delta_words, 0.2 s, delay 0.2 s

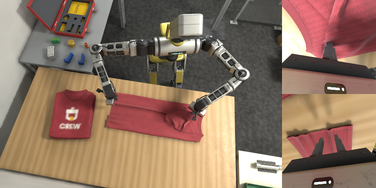R -191 1257 437, 0 100 0, 13 0 99, 36. L 393 1307 367, 0 100 0, -77 0 64, 0. Base. Camera 2104, 1 93 37, 100 -1 0

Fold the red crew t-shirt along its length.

R right 9 up 6 near 6 ccw 4 L down 2 tipaway 0 open 1 B500500500
